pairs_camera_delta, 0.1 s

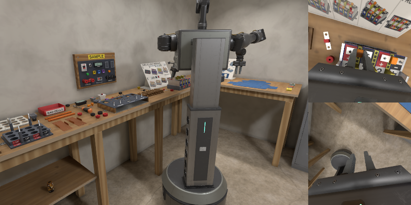R 857 -303 1898, 0 95 30, 100 -1 2, 27. L 204 -282 2035, -23 85 47, 64 -24 73, 19. Base. Camera 1321, 0 -95 -30

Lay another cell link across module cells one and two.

R: position x=+0 y=+0 z=+0 | L: position x=+0 y=+0 z=+0 rotation rx=+0.0 ry=-0.5 rz=-0.1 grip=+15 | base forward=+0 left=+0 turn_left=+0.0
